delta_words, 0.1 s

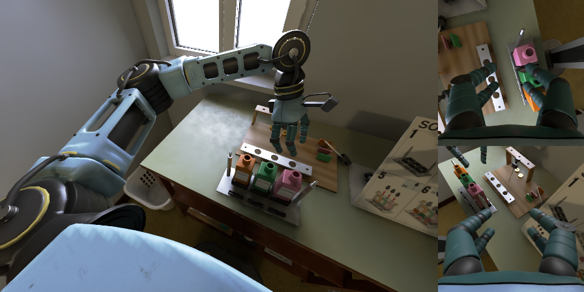R 425 257 100, -35 64 68, 89 0 46, 60, tips 19 -38 131, 19 38 131, -19 38 131, -19 -38 131. L 196 309 264, 28 91 -30, -66 -4 -75, 44, tips 19 30 131, 19 -30 131, -19 -30 131, -19 30 131. Base. Camera 509, 0 77 64, 100 0 0

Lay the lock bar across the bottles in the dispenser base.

R right 0 open 1t500500500i500500500m500500500r500500500 L left 4 down 20 away 47 tipaway 8 ccw 8 tipleft 11 open 1t500500500i500500500m500500500r500500500 B500500500
